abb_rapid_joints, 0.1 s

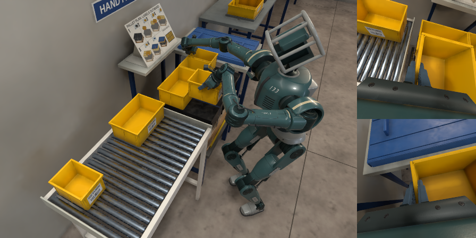R joints 74 75 -88 41 -124 85 101, 281 -817 902, -43 -51 -74, -77 64 1, 9. L joints 94 -7 -83 98 -122 78 67, 397 -210 1039, 50 -42 -76, -65 -76 0, 9. Torso joints 366. Base. Camera 773 874 1923, -16 -69 -71, -98 21 1
T_ROB_R: MoveAbsJ [74.2,75.4,-88.1,40.6,-124.3,84.6,100.6], vmax, fine, tool0;
T_ROB_R: g_MoveTo 8.7;
T_ROB_L: MoveAbsJ [94.2,-7.1,-83.2,97.8,-122.3,78.5,67.2], vmax, fine, tool0;
T_ROB_L: g_MoveTo 8.7;
Set_torso [365.6];
Set_base [0.0,0.0,0.0];

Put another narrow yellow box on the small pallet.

T_ROB_R: MoveAbsJ [73.9,75.8,-88.0,41.2,-124.0,84.2,101.2], vmax, fine, tool0;
T_ROB_R: g_MoveTo 40.7;
T_ROB_L: MoveAbsJ [94.1,-7.0,-82.9,98.0,-122.2,78.4,67.2], vmax, fine, tool0;
T_ROB_L: g_MoveTo 0.9;
Set_base [0.1,0.2,0.0];
